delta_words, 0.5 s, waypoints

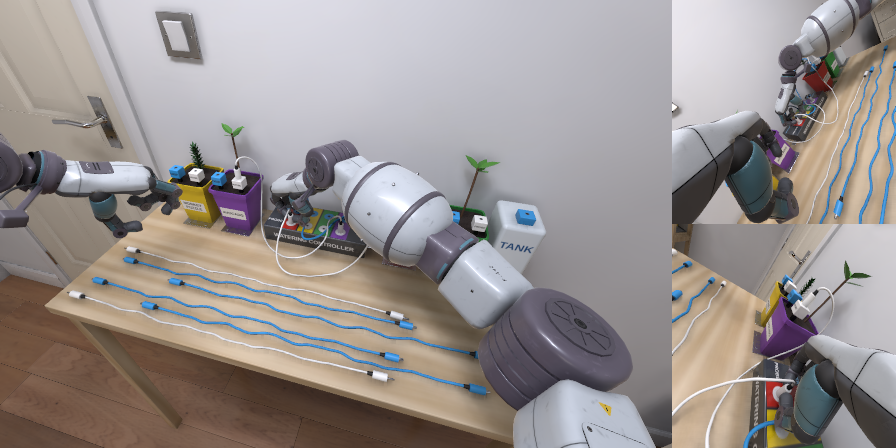R -101 520 631, 1 99 13, -77 -8 64, 1, tips 24 43 133, 27 73 134, 9 54 87. L -351 402 475, 6 97 24, -76 20 -61, 23, tips 24 -28 134, 25 -89 135, 9 -55 92. Base. Camera 578, 1 65 76, 100 -2 0

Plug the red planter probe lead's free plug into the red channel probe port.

R left 5 up 47 near 13 tipaway 0 open 13t501491500i499507501m499500506 L right 60 up 16 near 19 tipaway 1 ccw 2 tipright 1 close 7t500495499i501507500m500501499 B500500500
